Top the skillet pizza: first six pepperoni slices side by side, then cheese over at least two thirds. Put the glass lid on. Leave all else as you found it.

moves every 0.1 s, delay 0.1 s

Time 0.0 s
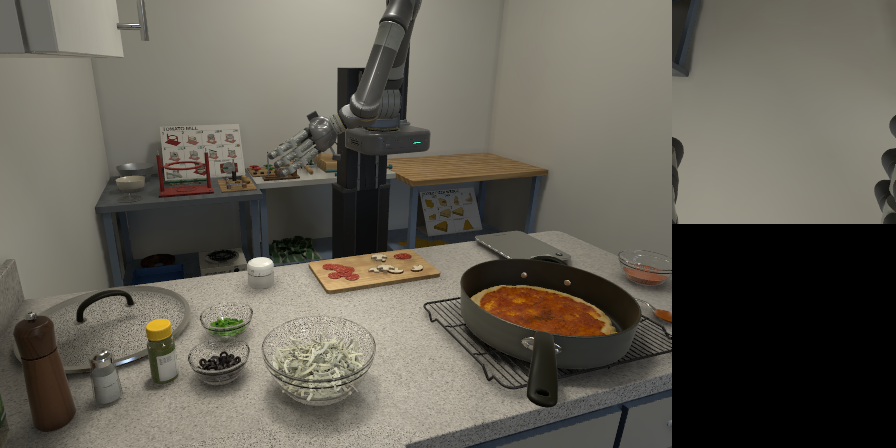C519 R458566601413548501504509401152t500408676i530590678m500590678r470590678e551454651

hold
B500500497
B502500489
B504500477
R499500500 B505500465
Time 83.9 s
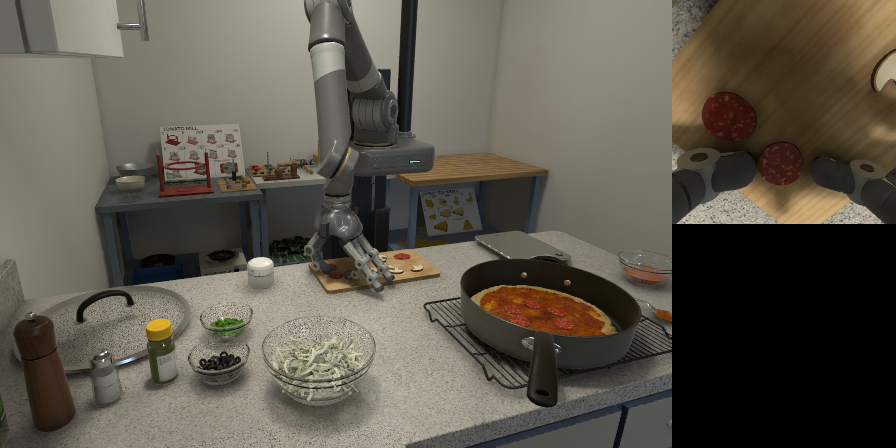C519 R500623509500600500587500451036t500469658i530625657m500528660r470624657e494468558

hold
Rm500495500
Rt500502500m500495500
Rt500497500m500499500
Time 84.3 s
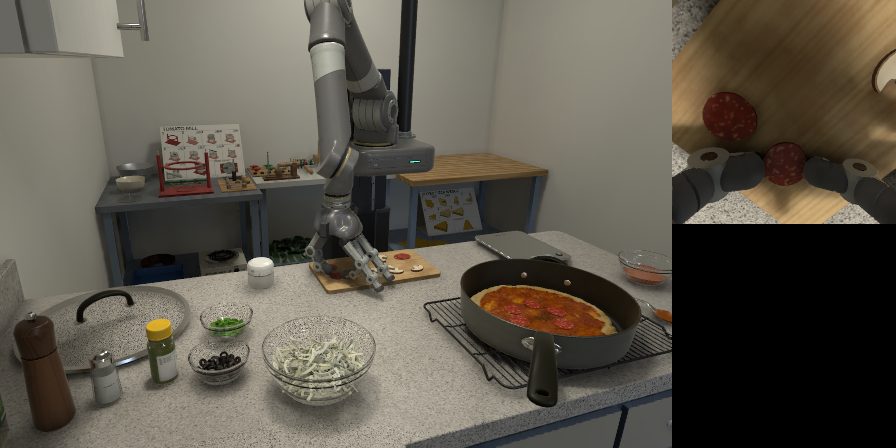C519 R500623509500600500587500451026t500474658i530625657m500524660r470624657e494468558

Rt500499499i500498502m500497499r500497502
Rt500500499i500495505r500493506
R500499500t500502499i500493506m500496498r500492506
R500497500i500493506m500496499r500493505
R500494500t500503499i500494505r500492506
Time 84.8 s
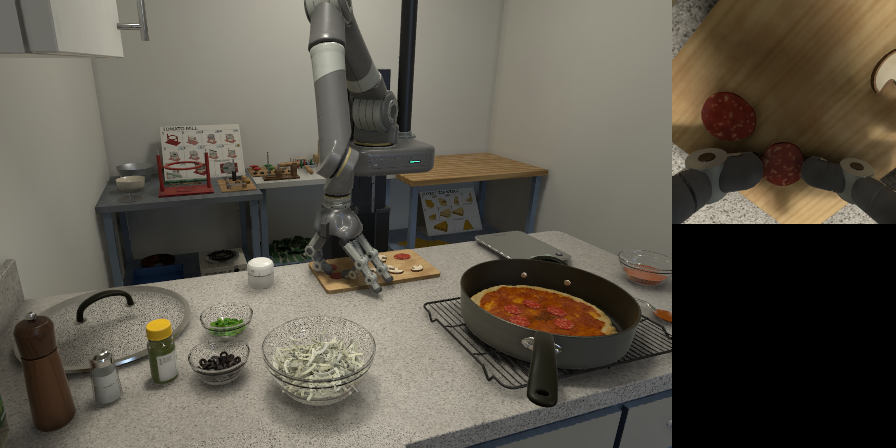C519 R500623509500600500587500451026t500473658i530620661m500522660r470619662e494468558

R500491500
R500489500r500495504
R500486500r500493504
R500484500
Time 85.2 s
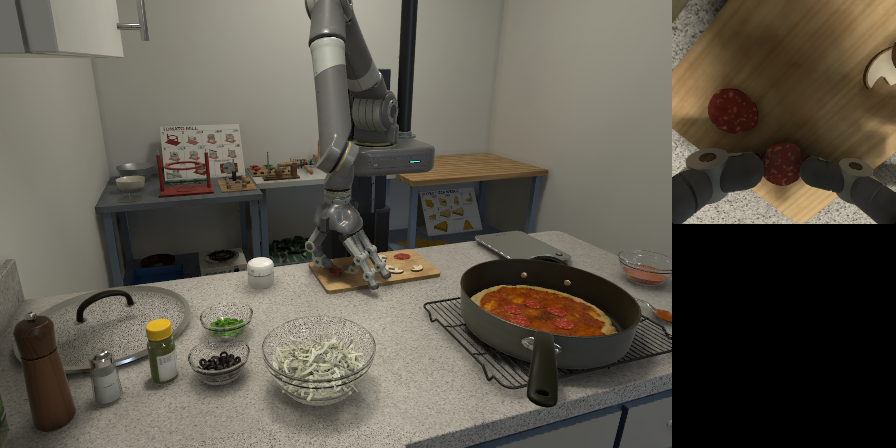C519 R500619509500600500587500451024t500474658i530615666m500522660r470611667e494466561

R500484501
R500486500e499493510
R500492500e498497506
Re499499502
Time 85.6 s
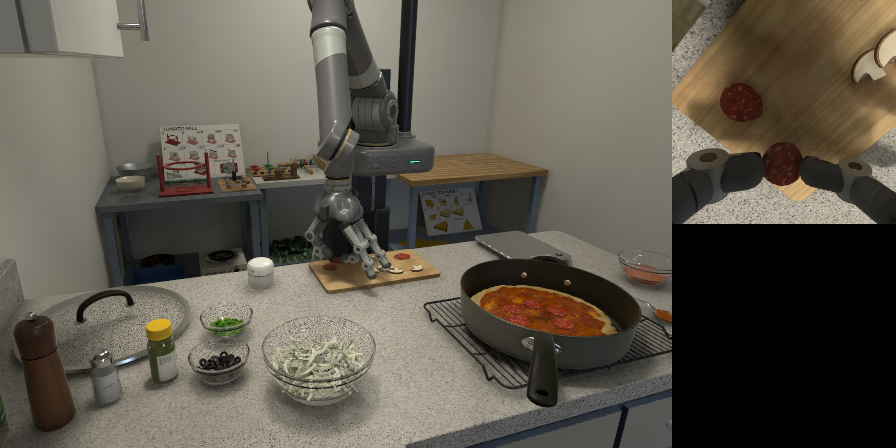C519 R500612509500600500587500451024t500474657i530614666m500521660r470605670e495462566

hold
hold
R502489497499499501500m500497499r500501500
R505478493496498501500t500502500i500501499r500502499
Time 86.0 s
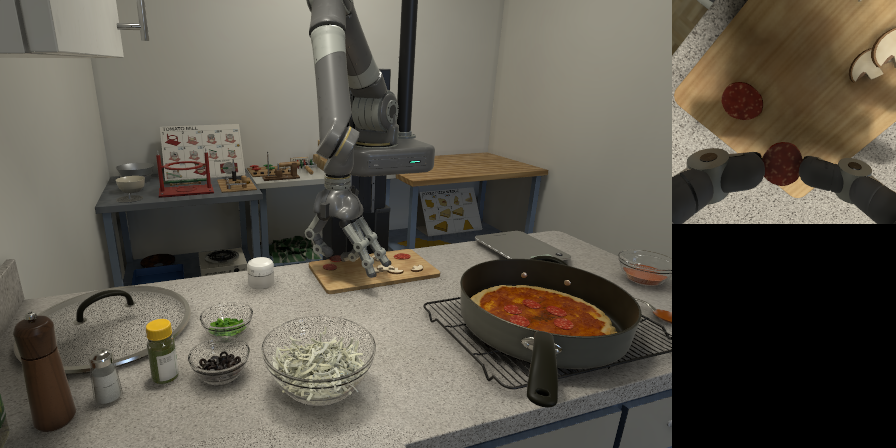C519 R500611509500600500587500451023t500474657i530614666m500521660r470605670e494462566

R510470490491497501500r500503498
R513467486487496502500i500502498m500498499r500504498
R515470483484495504500i500504497r500504497
R517477482482494504500i500505496r500504498
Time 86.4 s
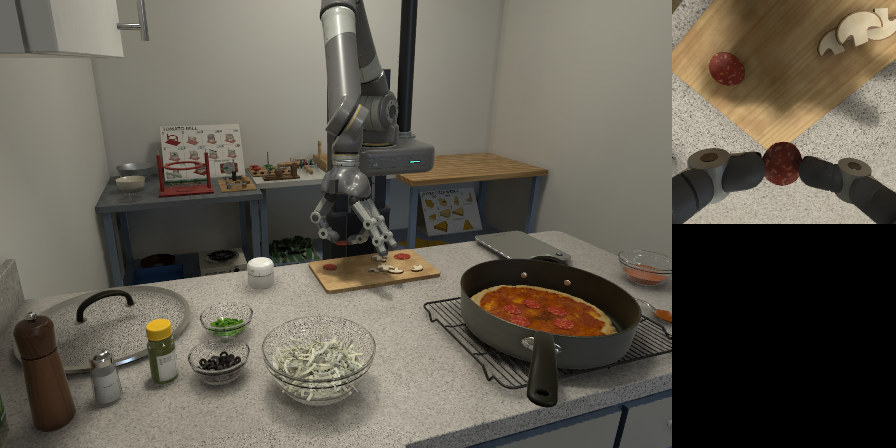C519 R505598503498599484590495456023t500474658i530612667m500521660r470610668e500454575

R516486485485495502500i500506495r500503498
R511492488489497501500r500503498
R509495489491497501500
R510495490491497501500r500502499
